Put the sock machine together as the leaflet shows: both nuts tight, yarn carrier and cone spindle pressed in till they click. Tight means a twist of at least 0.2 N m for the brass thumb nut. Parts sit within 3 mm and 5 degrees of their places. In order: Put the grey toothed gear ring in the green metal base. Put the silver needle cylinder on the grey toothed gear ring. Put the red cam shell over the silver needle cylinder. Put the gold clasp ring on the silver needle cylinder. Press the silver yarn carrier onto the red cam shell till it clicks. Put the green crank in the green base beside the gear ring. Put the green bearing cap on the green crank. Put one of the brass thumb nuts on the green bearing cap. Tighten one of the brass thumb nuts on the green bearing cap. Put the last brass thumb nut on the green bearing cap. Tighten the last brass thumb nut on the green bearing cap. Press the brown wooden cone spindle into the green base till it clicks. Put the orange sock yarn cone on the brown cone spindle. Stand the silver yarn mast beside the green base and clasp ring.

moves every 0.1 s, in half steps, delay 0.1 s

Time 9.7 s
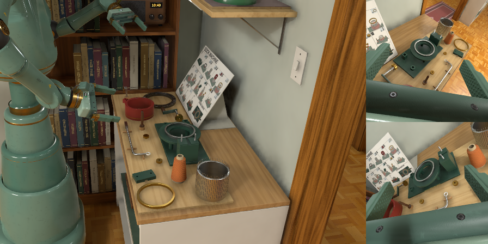C529 R450648547586532540524543413110e382573485 L454617665564540434429497429110e354629692

hold
B502496505
B506486518
B511473534
B516462547
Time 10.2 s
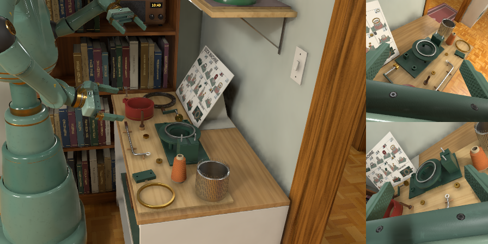C529 R455647548584532543528542414110e387573484 L454617666567539437432497427110e354629689

B519456556
B520454559
B520456556
B517462548
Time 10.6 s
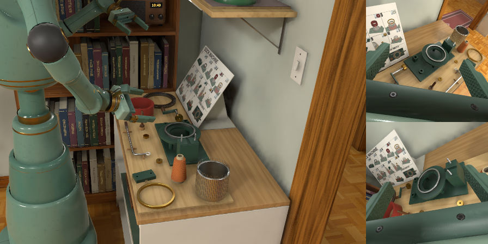C529 R479648551576532557542543420110e420574477 L458617667576540449445498416110e355629675

L499500503 B511473534
B506486517
hold
hold
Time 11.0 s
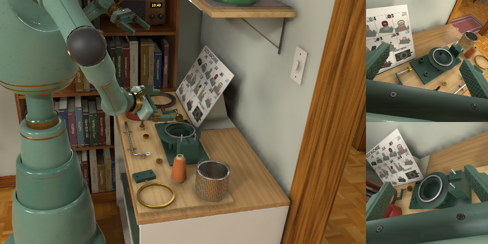C529 R492648554570532563548543424110e443574476 L461617668580540456453498412110e357629665

hold
hold
hold
hold
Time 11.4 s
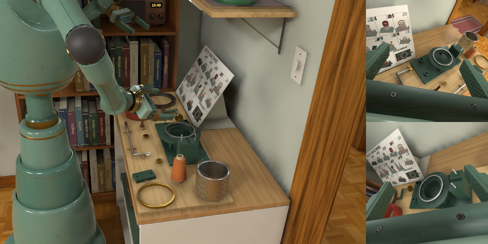C529 R491648555571532563548543424110e443574476 L460617668580540456453497412110e357629665

hold
hold
L502496499499500498500
L505488496499500494500
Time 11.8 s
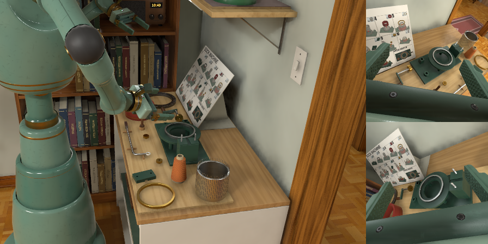C529 R491648555571532563548543424110e443574476 L460617668580539456453497412110e357629665

L508480494499502487500e499500503
L512470492499502483500e497498508
L516460493496502477500e501498506
L517448490494502472500e500498504
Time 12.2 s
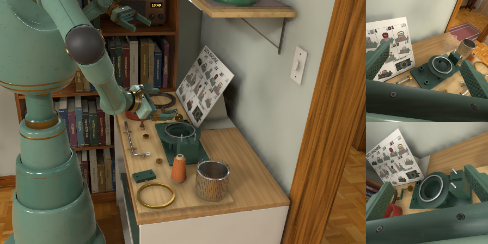C529 R491648555571532563548543424110e443574476 L462611667584530454452502412110e357629666

L517440490492500468500e498500505
L516428493490498463500e498500505
L514420498486496460500e500500504
L511414504481492458500e498498505
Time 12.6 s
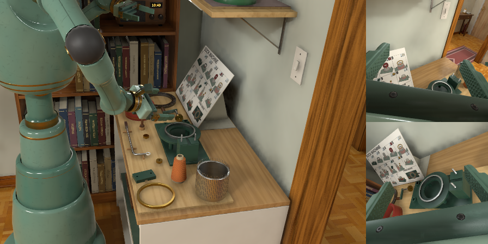C529 R491648555571532563548543424110e443574476 L466597665588505453453507412110e357628667

L508410512476488458500e498498505
L504408523472486458500e500498504
L500412538467482460500e501498506
L497422552463478466500e499498507
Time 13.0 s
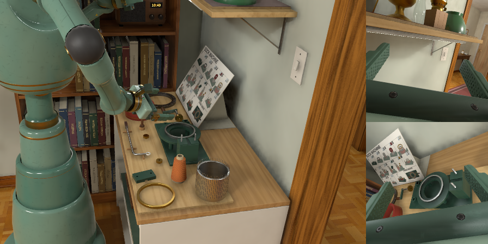C529 R491648555571532563548543424110e443574476 L468578669589470464463503407110e357628669

L497432565458474471500e502498508
L499450575454470477500e502496508
L502474587452466487500e503496507
L507498592454464497500e507496506
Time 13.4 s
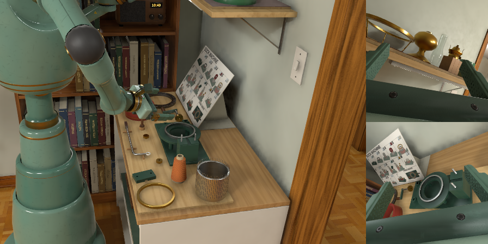C529 R491648555571532563548543424110e443574476 L468565684585447496481477404110e357627672

L511520592455462507500e509496509
L515542586457464517500e509492511
L517568576460466529500e510492513
L515584566465468538500e511492515
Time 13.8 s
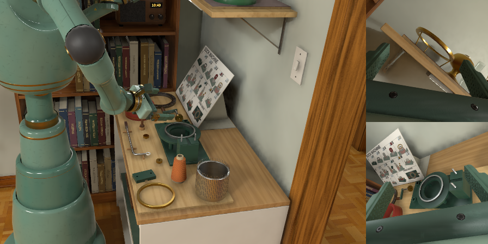C529 R491648555571532563548543424110e443574476 L471570701585456531506450413110e359625675

L514598551471472546500
L509604535474478554500
L503606521477484556500
L494604507483490558500e512488517
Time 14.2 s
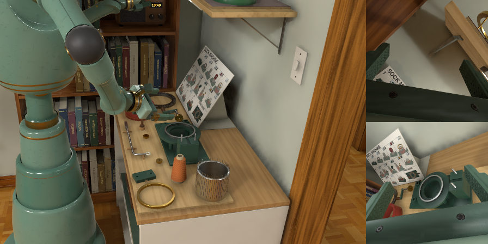C529 R491648555571532563548543424110e443574476 L473591713584495555542441431110e361623678

L486600498485494559500e510488517
L481592491487500559500e511488515
L475584485489504558500e512490512
L472572482494508553500e511492510
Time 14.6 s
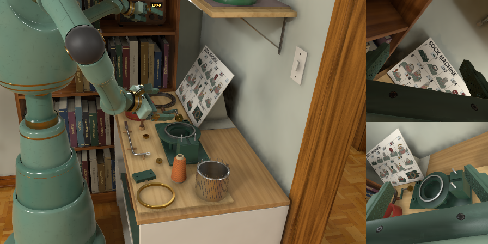C529 R491648555571532563548543424110e443574476 L470615713572541556570462439110e363621681

L472560482496510548500e509492511
L472550482496510544500e509492509
L473540484496510539500e508492507
L475532485497512532500e507494506
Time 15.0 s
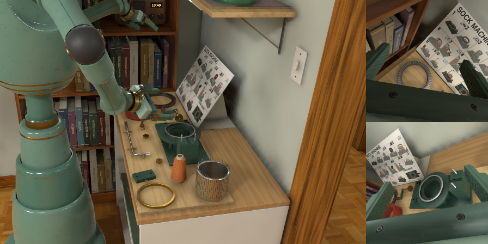C529 R491648555571532563548543424110e443574476 L464628709556566550574486435110e365619684

L479524488498510525500e503496503
L483518492500506520500e503496503
L488510497500504513500
L493504499
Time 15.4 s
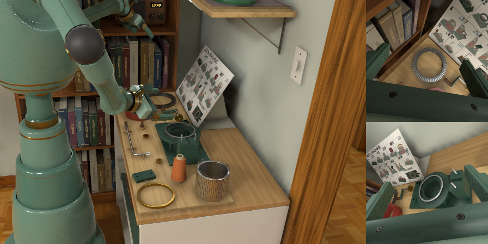C529 R491648555571532563548543424110e443574476 L459633706547575547571499430110e366618685

hold
L500500500500500500500
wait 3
R504500500499502498500
R516500501501508497500
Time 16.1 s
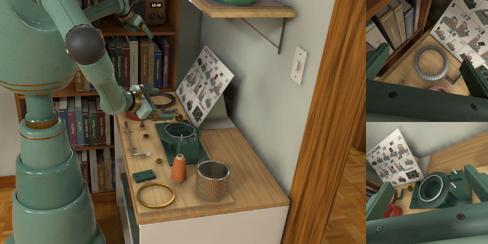C529 R491648555571532563548543424110e443574476 L459633706546576546571500429110e366618685

R528502503500516496500
R537504505499520494500e499536512
R546506510499526494500e502546519
R551510516498530496500e502558528
